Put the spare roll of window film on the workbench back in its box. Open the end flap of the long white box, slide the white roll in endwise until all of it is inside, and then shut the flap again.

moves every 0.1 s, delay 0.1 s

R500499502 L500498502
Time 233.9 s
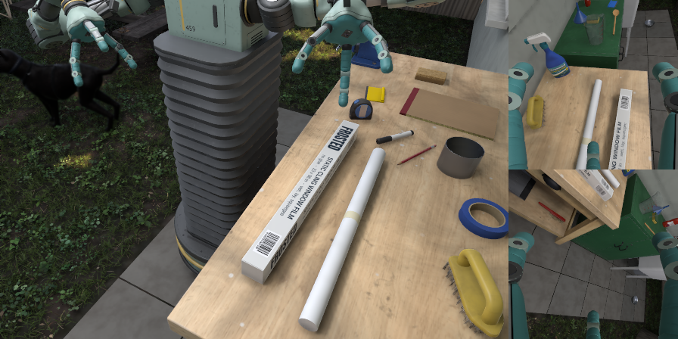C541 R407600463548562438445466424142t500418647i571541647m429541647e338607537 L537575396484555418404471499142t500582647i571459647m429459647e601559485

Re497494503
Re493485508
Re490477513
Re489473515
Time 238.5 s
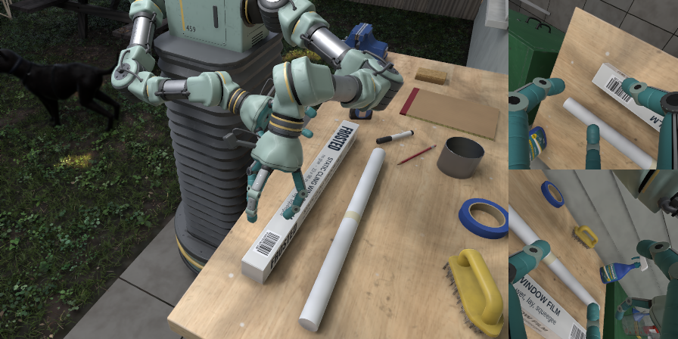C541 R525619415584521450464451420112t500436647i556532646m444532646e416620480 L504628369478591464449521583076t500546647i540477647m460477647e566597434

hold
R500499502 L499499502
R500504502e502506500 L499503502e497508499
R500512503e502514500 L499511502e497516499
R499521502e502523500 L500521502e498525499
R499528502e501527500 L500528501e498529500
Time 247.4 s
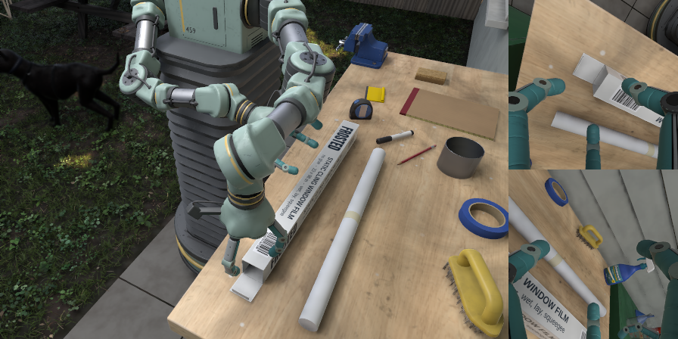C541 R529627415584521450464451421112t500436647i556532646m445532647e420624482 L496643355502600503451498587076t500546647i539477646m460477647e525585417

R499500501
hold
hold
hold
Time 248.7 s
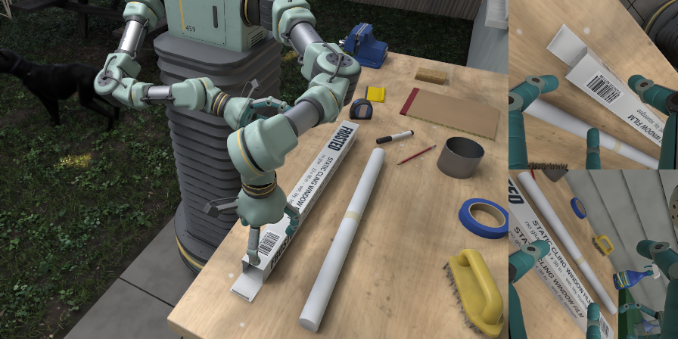C541 R514631437590521461475451417112t500436647i556532646m445532647e398628488 L504646367508599509430499571091t500554647i546473647m454473647e540587421

R467507549500490500500 L518505528503483496500
R474505538500492500500 L514504522503487497500
R482503527 L510502515502491498500
R491500515500497500500 L505500509
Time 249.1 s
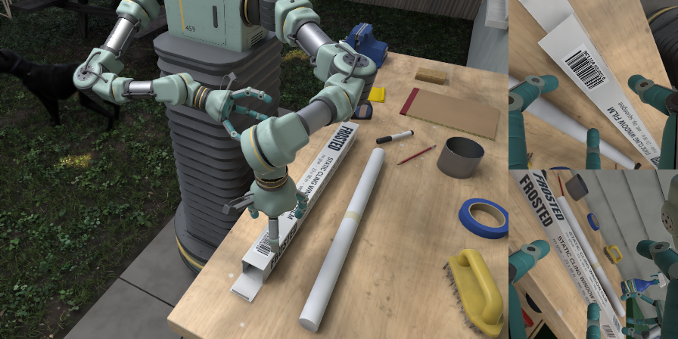C541 R503634454593521471485451414112t500436647i556532646m445532647e382627495 L511649376511598514416501555091t500554647i546473647m454473647e549588424

hold
R500498503500499500500 L500498502500499500500
hold
hold
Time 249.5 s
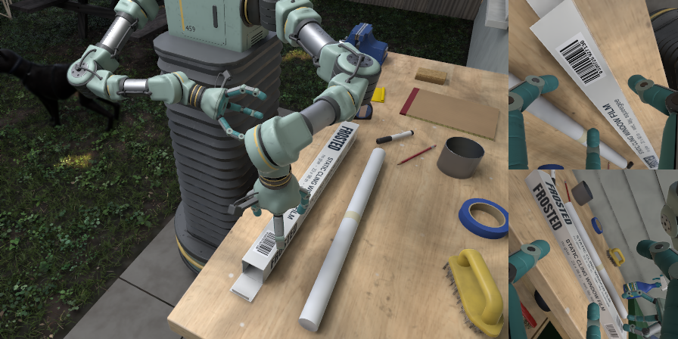C541 R500635458594521473487451414112t500436647i556532646m445532647e379626496 L513649378511598515414502552091t500554647i546473647m454473647e551589424

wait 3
L500498502
hold
hold
L500502503
L501508503e497511500
L502514504e498514501
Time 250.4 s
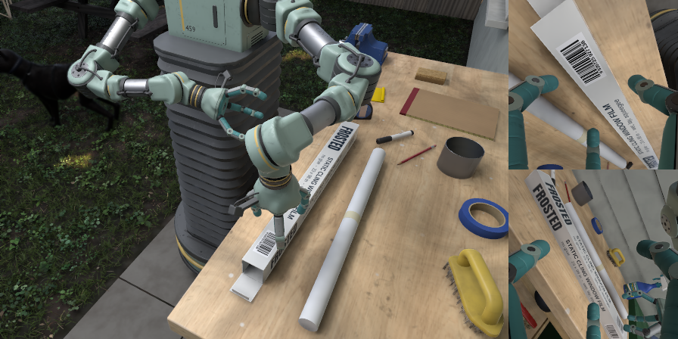C541 R501634458594521474487451414112t500436647i556532646m445532647e379626496 L513649378511598515414501551091t500554647i546473647m454473647e551589424

L503518504
L502519504
L502518504
L501517505
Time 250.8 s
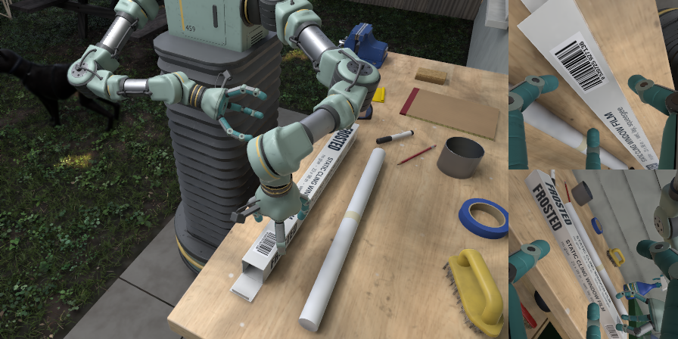C541 R501634458594521474487451414112t500436647i556532646m445532647e379626496 L513656379511598516414501551091t500554647i546473647m454473647e551593425

L501516505
L501515505
L501512504
hold
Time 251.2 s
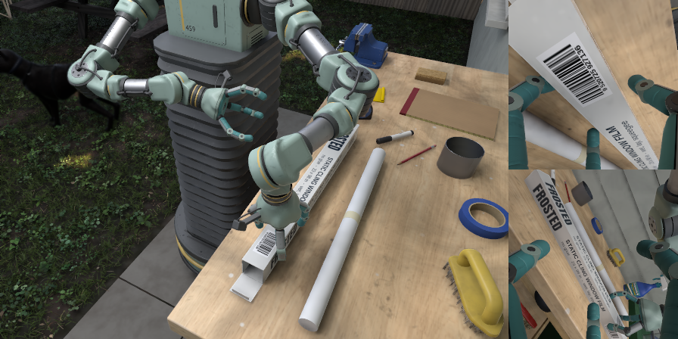C541 R501634458594521474487451414112t500436647i556532646m445532647e379626496 L514662380511598515414502551091t500554647i546473647m454473647e552597426

hold
L500499502
Lt500496500i497502500m503502500
Lt500488500i490506500m510506500
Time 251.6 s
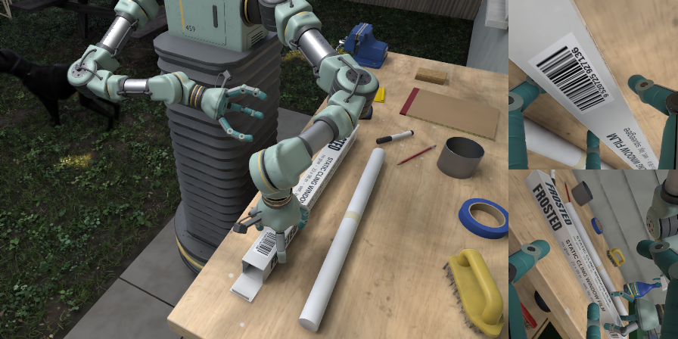C541 R501634458594521474487451414112t500436647i556532646m445532647e379626496 L514664381511598515414501551091t500554647i546473647m454473647e552598426

Li490506500
Lt500489500i490506500m510506500
Lt500496499i495503499m505503499
Lt500493498i490506498m510506498
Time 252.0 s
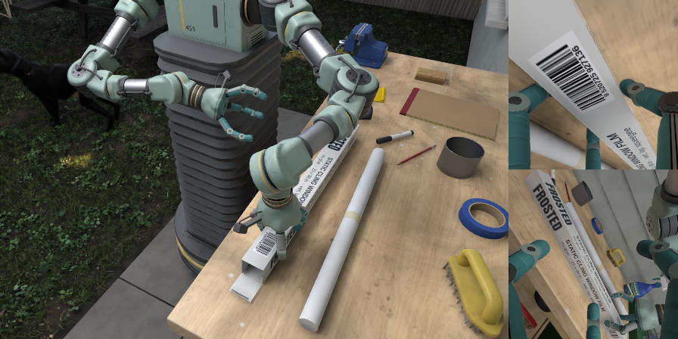C541 R501634458594521474487451414112t500436647i556532646m445532647e379626496 L514664381511598515414501551070t500543647i537478647m462478647e552598427

Lt500488497i485509496m515509496
Lt500487497m514509496
Lt500484497i488510497m513511497
Lm510511497
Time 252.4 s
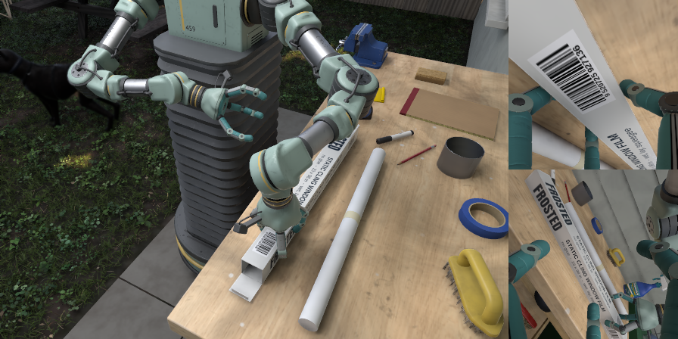C541 R501634458594521474487451414112t500436647i556532646m445532647e379626496 L514664381511598515414501551062t500543647i531480646m469480646e552598427

Li491510497m509511497
Lt500485497i492511497
hold
Lt500486497i493511497m508512497
hold
L499498507
L499497514500498500500
L498497522500497500500t500484497i493512497m507512497
L498496526500496500500
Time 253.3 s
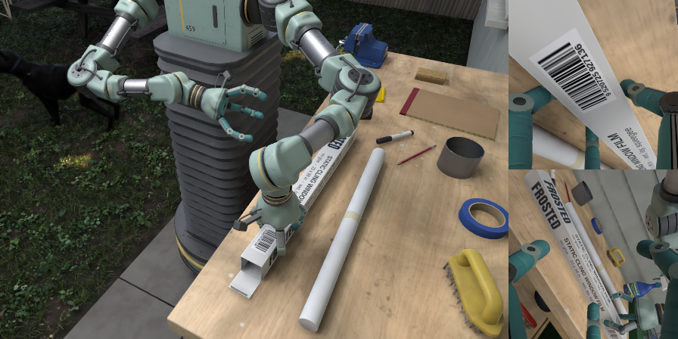C541 R500634458594521474487451414112t500436647i556532646m445532647e379626496 L514664383511598516414502550062t500543647i532481646m469480646e553598427

L498496528500496500500
L498497529500495500500m506513497
L499497529500495500500
L499497529500496500500i494510497m505513497
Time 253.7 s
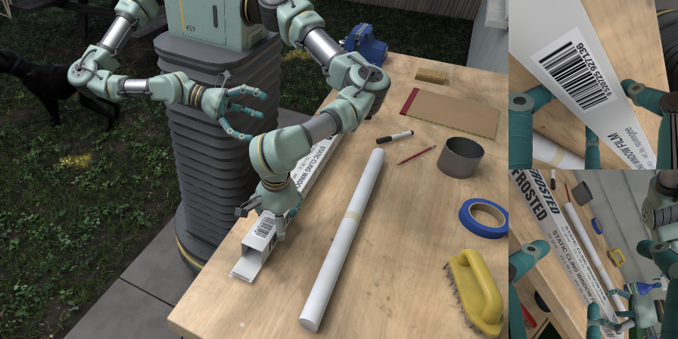C541 R501634458594521474487451414112t500436647i556532646m445532647e379626496 L514664393510598516411502546062t500544647i532482646m469481646e559598430

L501497529500496500500
L503497530501497500500
L508497535501497500500i495511498m505512497
L513497541
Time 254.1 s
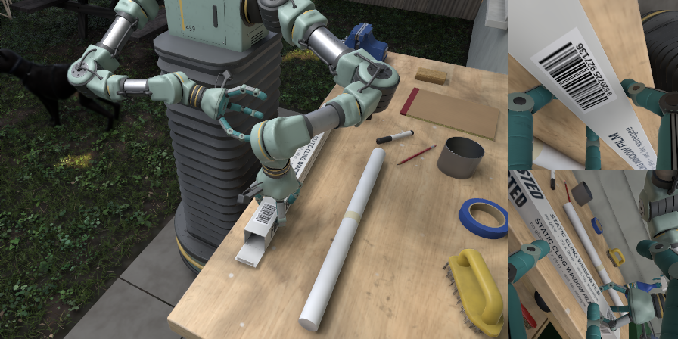C541 R501634458594521474487451414112t500436647i556532646m445532647e379626496 L514663403509598516409502542062t500544647i532482645m468481646e565598434

L518498546500498500500
L521499548
L523499548
L523499548
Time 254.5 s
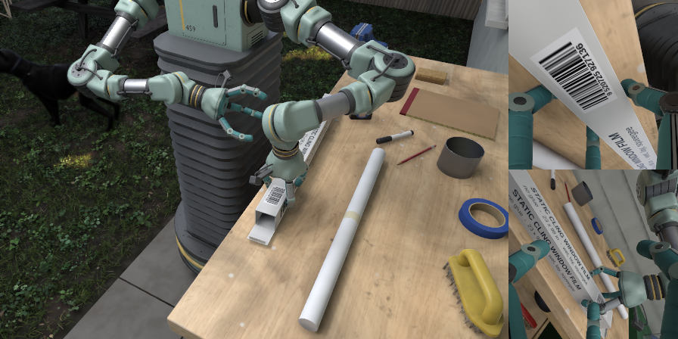C541 R501634458594521474487451414112t500436647i556532646m445532647e379626496 L521663418509598516408502540062t500544647i532482646m468481646e575595441

L523499548
L523498547
L522498545
L521499541
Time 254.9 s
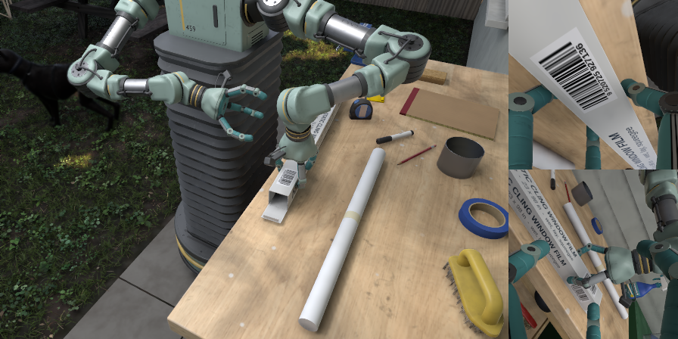C541 R501634458594521474487451414112t500436647i556532646m445532647e379626496 L530663435509598516408502540062t500544647i532482646m468481646e586589451

L516500533
L512500525
L508501517
L506501513
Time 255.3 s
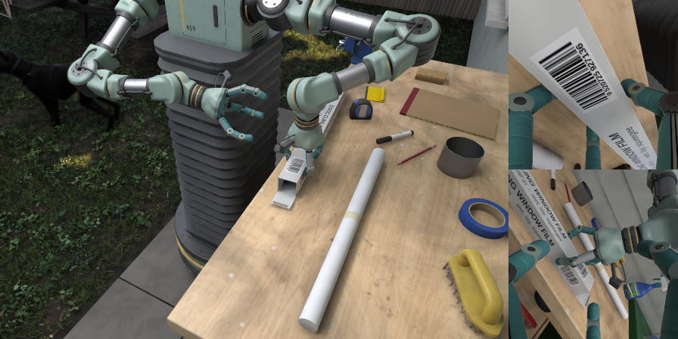C541 R501634458594521474487451414112t500436647i556532646m445532647e379626496 L535664446509598517408502540062t500544647i532482646m468481646e592582458

L503500508
L501499505
hold
hold
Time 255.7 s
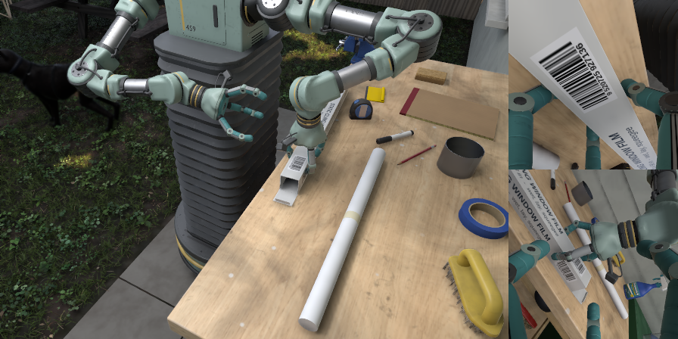C541 R501634458594521474487451414112t500436647i556532646m445532647e379626496 L537664448509598517408501540062t500544647i532482646m468481646e593580460

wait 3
L500499501
hold
hold
L500499501t500491498i497505499m503505499
Lt500501500i499500500m500501500
Lt500501500i501499500m499499500
Lt500502500i503499500m497499500
Lt500503500i504498500m496499500
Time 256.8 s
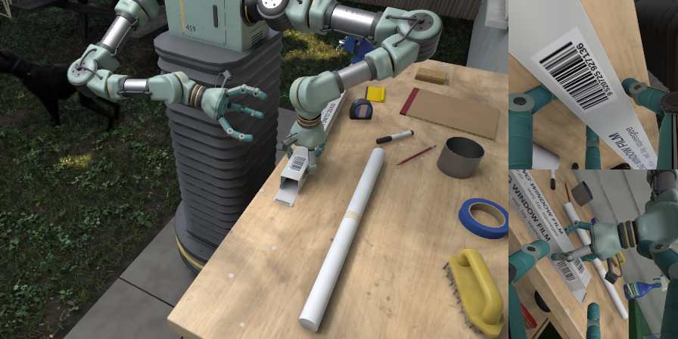C541 R501634458594521474487451414112t500436647i556532646m445532647e379626496 L537664448509598517408501540065t500546647i532481646m468480646e593580460

Lt500506500i510495500m490496500
Lm490496500
Lt500501500m493496501
Lt500498499
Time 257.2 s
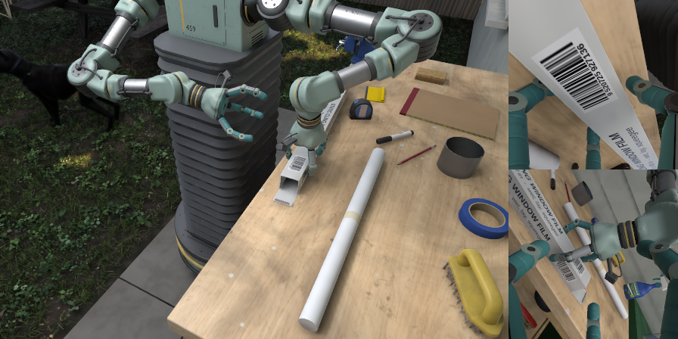C541 R501634458594521474487451414112t500436647i556532646m445532647e379626496 L537664448509598517408501540081t500552647i541476646m459477646e593580460

Lm500499500
L499496500t500498500i501500501
L498491498
L497482495
L496473492
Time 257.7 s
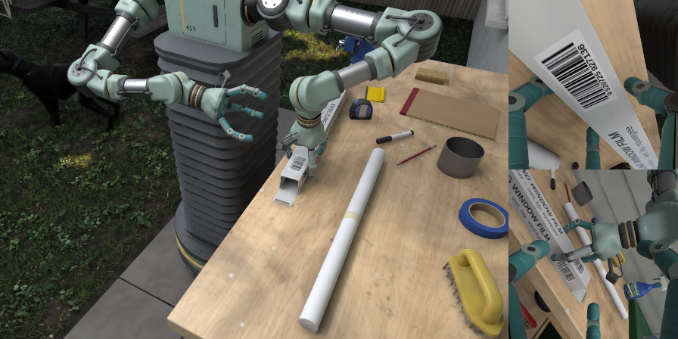C541 R501634458594521474487451414112t500436647i556532646m445532647e379626496 L537663448509598517408501540082t500549647i543475647m458475646e593580460

L495466489
L495464487
L499467482499501500500t500499500i498501500m502501500
L505474474497501499500t500494499i493504499m507505499
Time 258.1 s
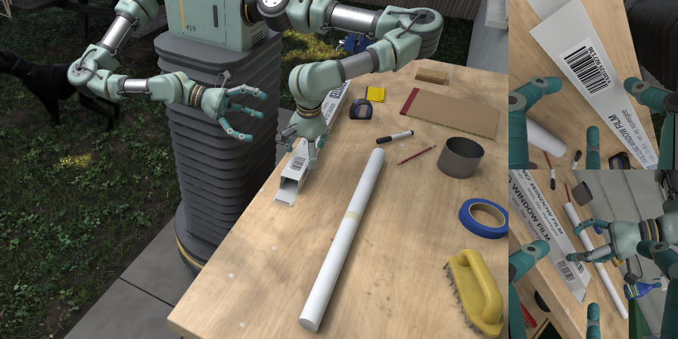C541 R501634458594521474487451414112t500436647i556532646m445532647e379626496 L535653444509598517408502540082t500549647i543475647m458475646e593578460

L513483464495502499500t500499500i498501500m502501500
L521491456494502499500t500493499i492504499m508505499
L526497452493503499500t500501500i501499500m499499500
L528500451492503499500
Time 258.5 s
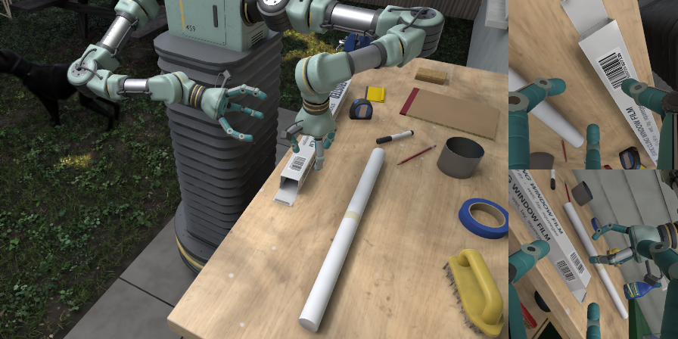C541 R500634458594521474487451414112t500436647i556532646m445532647e379626496 L539646432510599512409504542073t500545646i539478647m462478646e593577460

L527501450492503499500t500502501m496498501
L527501450492503499500
L526501451492503498500
L526501455492502498500
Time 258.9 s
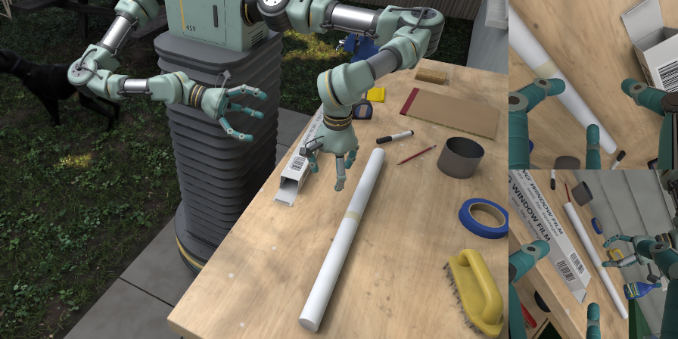C541 R501634458594521474487451414112t500436647i556532646m445532647e379626496 L549647413511599503411508544075t500545647i539477646m461477647e593578459

L521500463493502499500
L515500474
L509499485497501499500
hold
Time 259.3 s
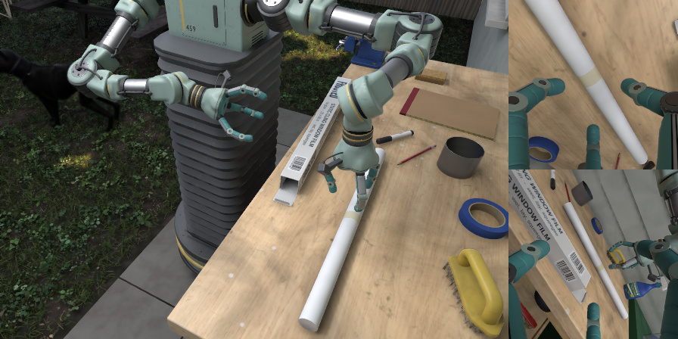C541 R501634458594521474487451414112t500436647i556532646m445532647e379626496 L557648398512599495412513546075t500545647i540477646m460477647e591580457

hold
hold
hold
hold
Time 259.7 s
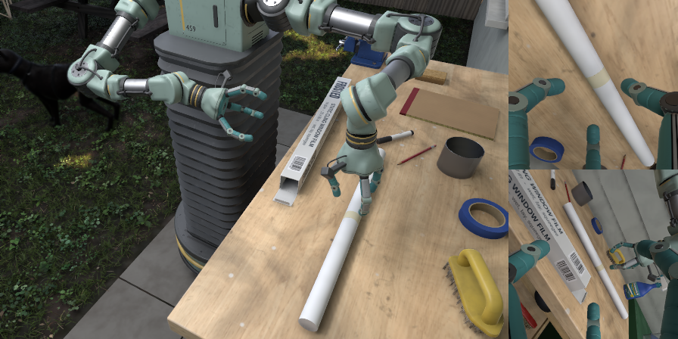C541 R500634458594521474487451414112t500436647i556532646m445532647e379626496 L558648396513599494412514546075t500545647i540477646m460477647e591580457

L500505501
L501513500
L503523500
L504529500
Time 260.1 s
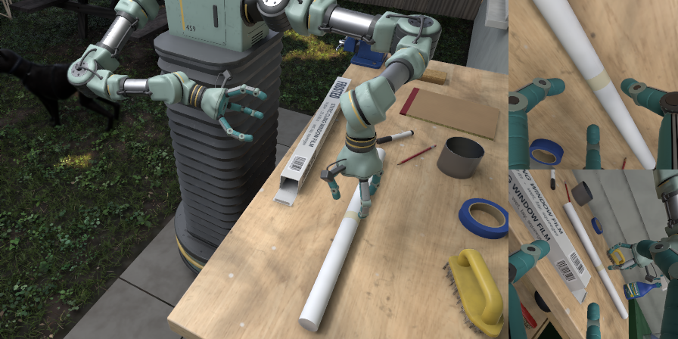C541 R501634458594521474487451414112t500436647i556532646m445532647e379626496 L558651396513599494412514546075t500545647i540477646m460477647e591581457

L503528500
L503524500
L502519500
L502517501
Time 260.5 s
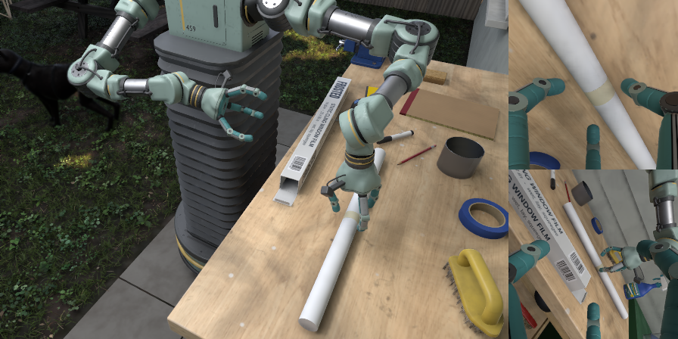C541 R501634458594521474487451414112t500436647i556532646m445532647e379626496 L559661395513599494412514546075t500545647i540477646m460477647e590583455

L501515501
L502513501
L501508501
hold
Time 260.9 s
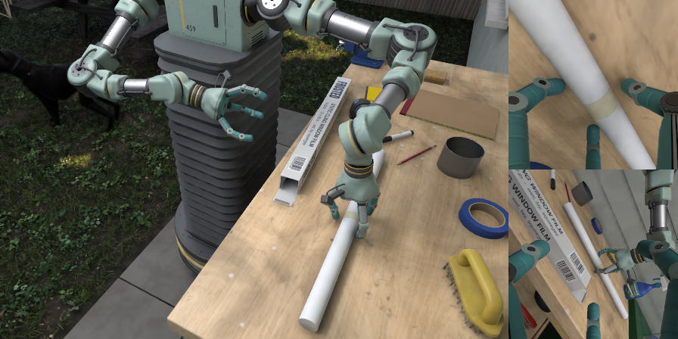C541 R501634458594521474487451414112t500436647i556532646m445532647e379626496 L560667395513599494412514546075t500545647i540477646m460477647e589585455

hold
Lt500495500i497502500m504502500
Lt500488500i490506500m510506500
Lt500487500i490506500m510506500
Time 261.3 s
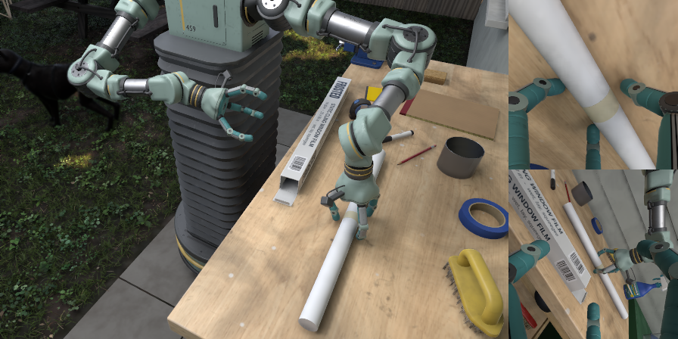C541 R501634458594521474487451414112t500436647i556532646m445532647e379626496 L560668395513599494412514546072t500543647i538478646m462478647e589585454

Lt500492500i490506500m511506500
Lt500494500i496502500m505503500
Lt500499499i496503500m505503500
Lt500497499i498501500m502502499
Lt500493498i493505498m508505498
Lt500488496i488507495m513508495
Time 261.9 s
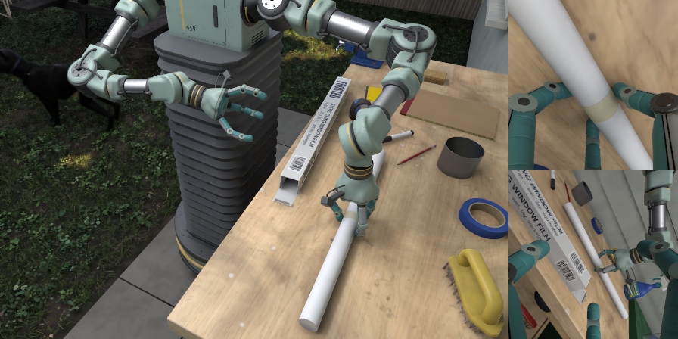C541 R501634458594521474487451414112t500436647i556532646m445532647e379626496 L560668395513599494412514546052t500534647i530482647m471482647e589585455

Lt500486495i486509494m515509494
hold
Lm512509495
Lt500487496
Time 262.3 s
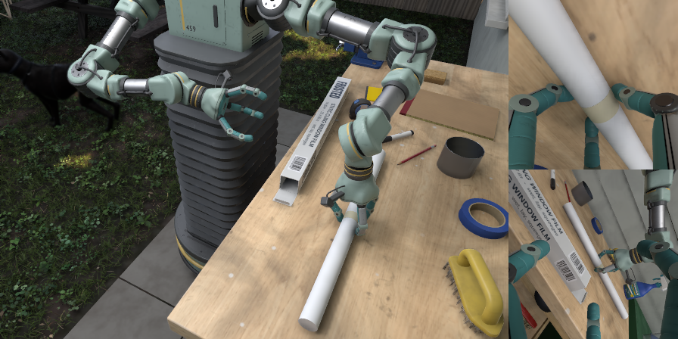C541 R501634458594521474487451414112t500436647i556532646m445532647e379626496 L560668395513599494412514546046t500532647i526483645m476483646e589586454

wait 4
L499496501
hold
hold
hold
L499490501
L498483499
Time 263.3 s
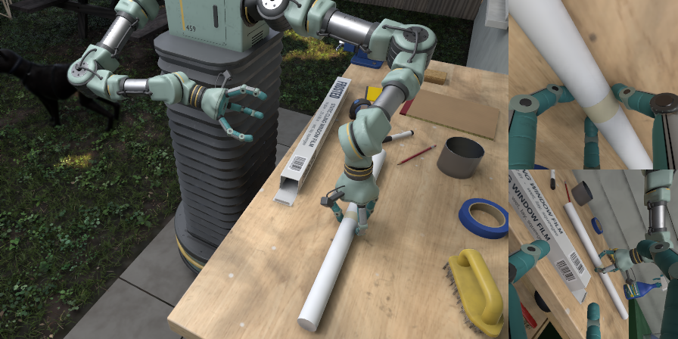C541 R501634458594521474487451414112t500436647i556532646m445532647e379626496 L560668395513599494412514546045t500532647i525483645m476483646e589586454

L497473497
L495467495
L489463494498499498500
L482465494497499496500
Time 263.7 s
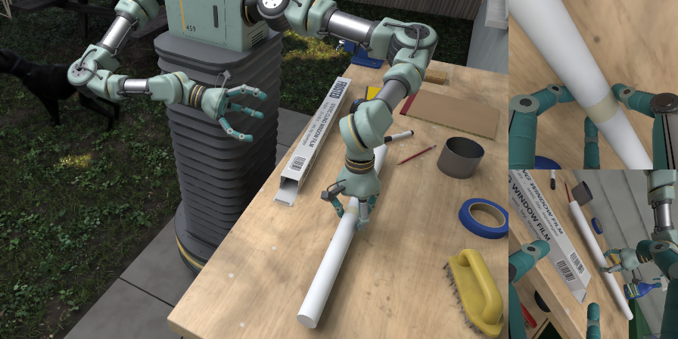C541 R501634458594521474487451414112t500436647i556532646m445532647e379626496 L559661393513599494412514546045t500532647i525484645m476483646e589584454

L472472494496499492500
L465480493495499489500
L460487493494498487500
L457491493494497487500e465518466
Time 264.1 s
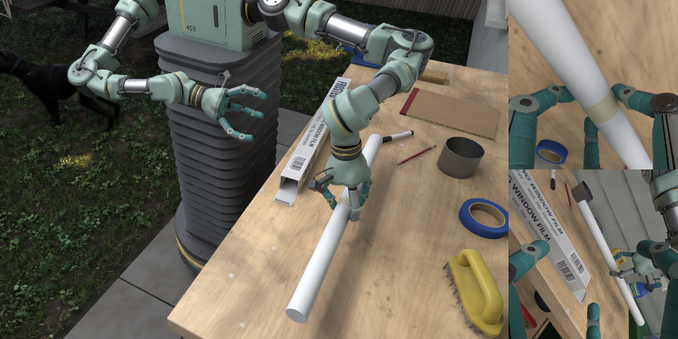C541 R501634458594521474487451414112t500436647i556532646m445532647e379626496 L551651390521597490413523544044t500533647i525484645m477483646e585587450

L455493492494497487500e461509464
L455493491494498488500e457495462
L453494488494498489500e453487462
L451494484494499489500i491508497m509510496e446485462
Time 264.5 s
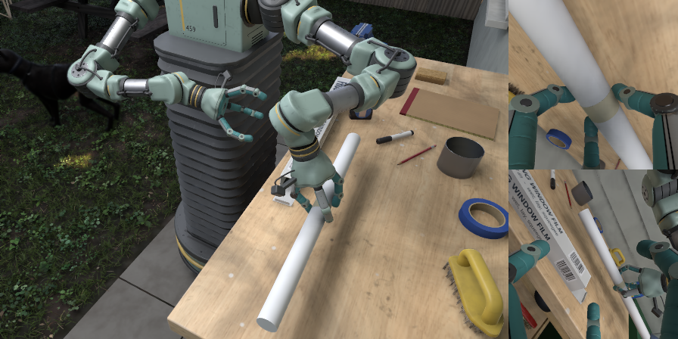C541 R500635457594521474487451414112t500436647i556532646m445532647e379626496 L536649387536592484417540539044t500533647i524484645m477483646e572591437

R504499503 L448494479495499491500e439485463
R510501503 L448495475497499494500e437482467
R522505505500499501500 L450497472498499497500e439482473
R535508506 L453497471e439484478
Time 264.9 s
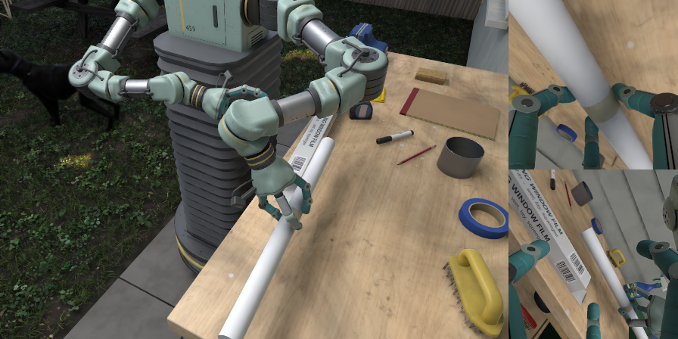C541 R502635458594521474487451414112t500436647i556532646m445532647e380627496 L518648379547586479422551535044t500533647i524484645m477484646e552585425

R547510508500498502500 L457498470e442486483
R554510510501498502500 L462497470499501500500e444489486
R556513511 L468499471e448497491
R556512510501499502500 L474499472
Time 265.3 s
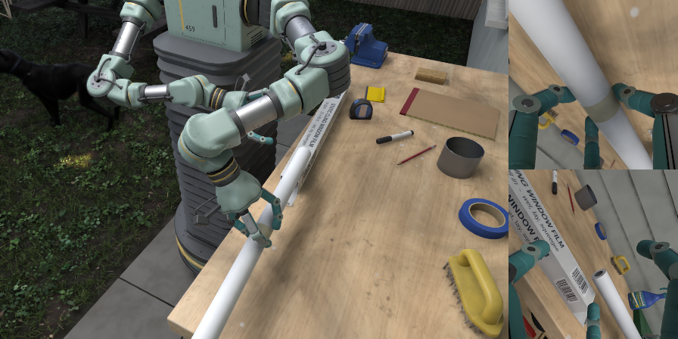C541 R517639459594523476490451413112t500436647i556532646m445532647e394633493 L503649368548585479422553534044t500533647i523484645m477484646e532580418

R551511509500499502500 L479501473
R543511508500499502500 L483506475
R529512506 L487511481499500501500
R515514504 L492516488
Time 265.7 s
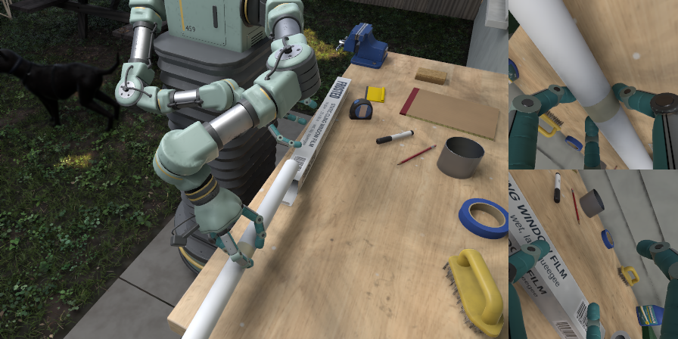C541 R536643462594525478492452413112t500436647i556532646m445532647e413638492 L494650357548585478422553535044t500533647i523484645m477484646e516582417

R505514503 L496519495498500501500i493508497m509509496
R501512503 L498521500
R500509502 L499520502
R500506502 L500517503
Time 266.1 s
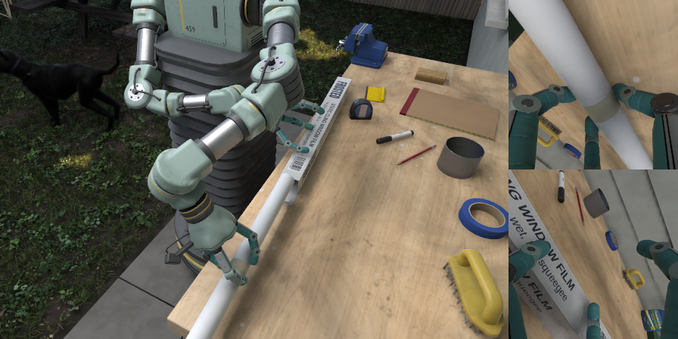C541 R540649463594525478492452413112t500436647i556532646m445532647e417640494 L492658354548585478422553534044t500533647i524485645m477484646e511588417

R500504502 L500511503499500500500
Rt500498500
R499502501500500501500t500502501i494497501m505496501
Rt500507501i487493501m511492501 Lm508510496
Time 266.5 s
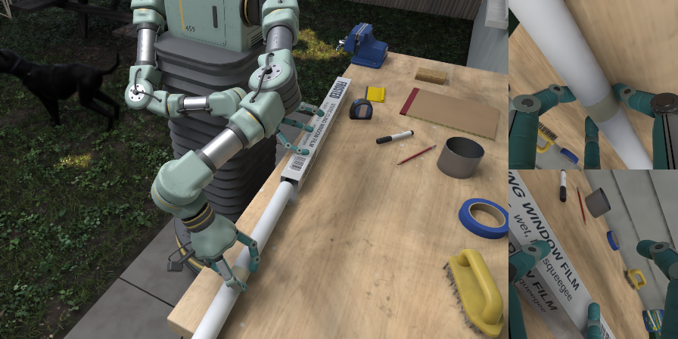C541 R540650463594525478492452413111t500437647i556532646m445533647e417641494 L492663354548585477422553533044t500533647i524485645m477484646e510591418

Rt500509500i486492501m514491500
Rt500497499i504502499m496502499
Rt500492499i510506499m490505499
Rt500489498m489506499 Li491507496m510508496
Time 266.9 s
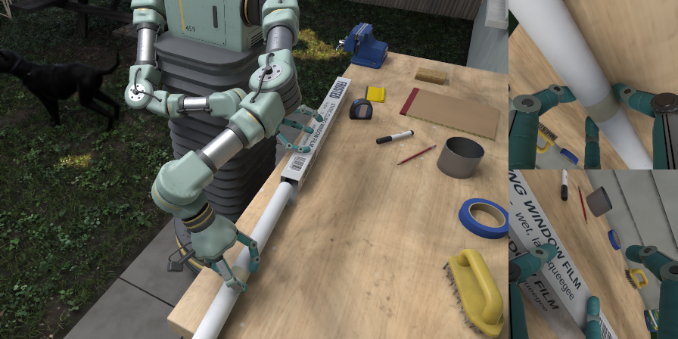C541 R540651462594526478493452412090t500444647i545526647m455526647e417640494 L492663354548585477422553533044t500534647i524485645m476485646e510591418

Rt500490498m493503499
Rt500491498m494502499
Rt500491499
Rt500491499m495502499
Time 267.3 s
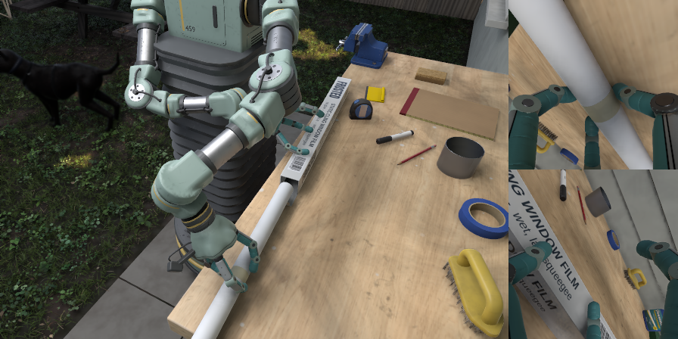C541 R540650462594525478492452413109t500438646i555532646m447532647e417640494 L492663354548585477422553533044t500534647i523485645m477484646e510591418

Rm495501499 L500497503
L501497504499500501500
Rt500492499 L503498506
Rm495500500 L504497508
